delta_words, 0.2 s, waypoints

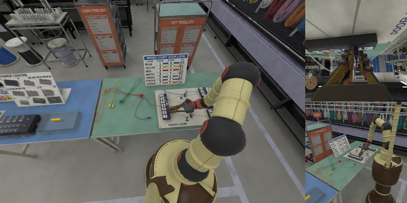R 154 822 433, -84 54 4, -5 0 -100, 12. Base. Head -13 57. Camera 895, 0 84 54, 100 0 0

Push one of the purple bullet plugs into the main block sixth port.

R right 0 tipaway 0 open 7 B500499500
